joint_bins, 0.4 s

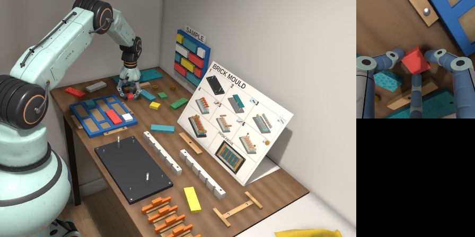R joints -35 58 69 -5 48 -71, 498 363 18, 0 0 -100, -33 95 0, 40, tips 0 -29 148, 21 12 147, -26 17 148. Torso joints 292. Base. Camera -111 -809 844, 50 64 -58, 83 -56 9

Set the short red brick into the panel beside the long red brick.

127 114 136 128 134 128 45 128 129 127 128 128 128 130 127 127 128 128 128 128
